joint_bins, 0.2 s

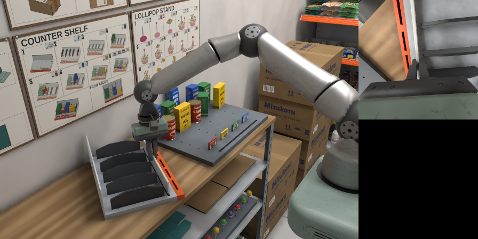R joints 14 62 55 83 -47 64 -101, 599 194 64, -9 6 -99, 52 85 0, 5. Torso joints 578. Base. Camera -77 885 688, 56 -69 -45, -79 -61 -3

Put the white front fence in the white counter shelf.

128 129 128 128 128 127 128 0 128 128 128 128
